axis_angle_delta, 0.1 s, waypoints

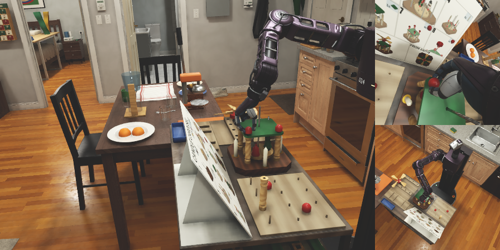R 521 -27 165, -23 10 -97, 88 -41 -25, 20, tips 13 23 104, 20 55 105, 5 56 106, -8 34 50, -18 33 45. Base. Camera 800 914 617, -6 -91 -40, -99 9 -5

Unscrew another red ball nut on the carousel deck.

position: -0.1 0.2 0.0; rotation: 0.00 0.00 1.00 55.9; gripper: 0.5; thumb: -0.1 0.8 -0.2; index: -0.1 -0.5 -0.1; middle: 0.0 -0.4 -0.1; ring: 0.0 0.2 -0.1; little: 0.0 0.1 -0.1
base: 0.0 0.0 0.0
